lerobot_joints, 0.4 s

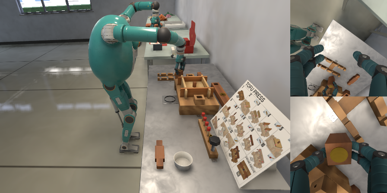R joints 92 34 -94 81 93 -68 12, 490 -50 837, 0 2 -100, 60 80 1, 40, tips 0 -28 145, 12 29 146, -12 29 147. L joints 77 102 -52 130 -69 92 80, 310 333 1068, 0 0 -100, 86 51 0, 60, tips 0 39 146, 12 -38 147, -12 -38 147. Torso joints 483. Base. Camera 290 -1419 1418, -6 86 -51, 100 4 -5
{"right_j1.pos": 92.2, "right_j2.pos": 33.7, "right_j3.pos": -93.5, "right_j4.pos": 80.7, "right_j5.pos": 93.1, "right_j6.pos": -67.7, "right_j7.pos": 12.2, "right_grip.pos": 32, "right_thumb_x.pos": 0.0, "right_thumb_y.pos": -28.4, "right_thumb_z.pos": 144.9, "right_index_x.pos": 11.5, "right_index_y.pos": 28.7, "right_index_z.pos": 146.2, "right_middle_x.pos": -11.5, "right_middle_y.pos": 28.6, "right_middle_z.pos": 146.5, "left_j1.pos": 77.4, "left_j2.pos": 102.0, "left_j3.pos": -52.2, "left_j4.pos": 129.6, "left_j5.pos": -68.5, "left_j6.pos": 91.8, "left_j7.pos": 80.3, "left_grip.pos": 48, "left_thumb_x.pos": 0.0, "left_thumb_y.pos": 39.1, "left_thumb_z.pos": 145.8, "left_index_x.pos": 11.5, "left_index_y.pos": -38.3, "left_index_z.pos": 146.5, "left_middle_x.pos": -11.5, "left_middle_y.pos": -38.2, "left_middle_z.pos": 147.0, "t1.pos": 482.9, "forward.pos": 0.0, "left.pos": 0.0, "turn_left.pos": 0.0}

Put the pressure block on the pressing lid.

{"right_j1.pos": 98.5, "right_j2.pos": 43.9, "right_j3.pos": -91.2, "right_j4.pos": 86.2, "right_j5.pos": 99.6, "right_j6.pos": -73.6, "right_j7.pos": 20.5, "right_grip.pos": 20, "right_thumb_x.pos": 0.0, "right_thumb_y.pos": -5.4, "right_thumb_z.pos": 136.9, "right_index_x.pos": 11.5, "right_index_y.pos": 10.1, "right_index_z.pos": 141.3, "right_middle_x.pos": -11.5, "right_middle_y.pos": 8.9, "right_middle_z.pos": 141.4, "left_j1.pos": 77.5, "left_j2.pos": 102.1, "left_j3.pos": -52.1, "left_j4.pos": 129.7, "left_j5.pos": -68.4, "left_j6.pos": 91.8, "left_j7.pos": 80.3, "left_grip.pos": 48, "left_thumb_x.pos": 0.0, "left_thumb_y.pos": 39.0, "left_thumb_z.pos": 145.8, "left_index_x.pos": 11.5, "left_index_y.pos": -37.5, "left_index_z.pos": 147.2, "left_middle_x.pos": -11.5, "left_middle_y.pos": -37.7, "left_middle_z.pos": 147.1, "t1.pos": 482.4, "forward.pos": 0.0, "left.pos": 0.0, "turn_left.pos": 0.0}
